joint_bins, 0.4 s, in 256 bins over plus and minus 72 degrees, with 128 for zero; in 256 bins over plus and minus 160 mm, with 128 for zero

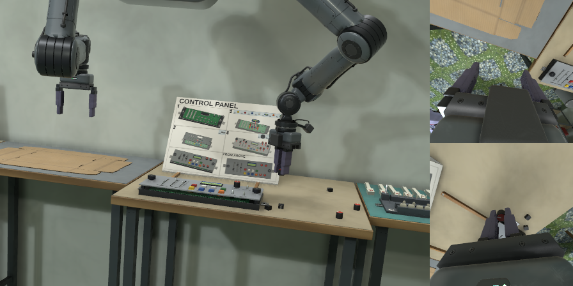R joints -21 53 -17 106 -57 -44 -40, 225 -369 93, 0 -1 -100, -75 -66 0, 18. L joints -29 -5 10 130 5 -100 -16, 253 299 215, 0 0 -100, 0 -100 0, 94. Torso joints 656. Base. Camera -1247 -235 401, 99 5 -16, 7 -99 8

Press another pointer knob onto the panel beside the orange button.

110 115 122 145 147 105 146 0 128 128 128 128 128 128 128 255 128 128 128 128
